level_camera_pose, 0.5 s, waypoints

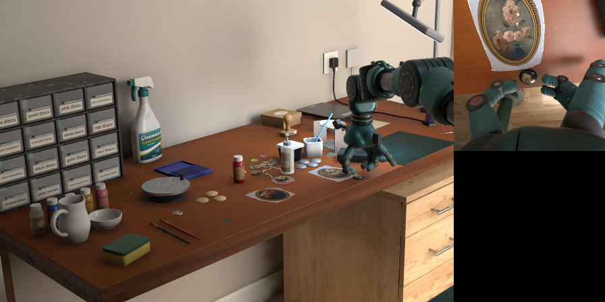R 350 679 1936, -2 100 5, 80 -2 59, 39, tips 0 -29 128, 35 100 132, 12 28 130, -12 27 131, -35 103 129. Camera 1448, -1 30 95, 100 4 0
R587670734498600505580498559039t500500500i500500500m500500500r500500500l500500500

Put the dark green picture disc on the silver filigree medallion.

R587675734499600503579499562039t500500501i500504496
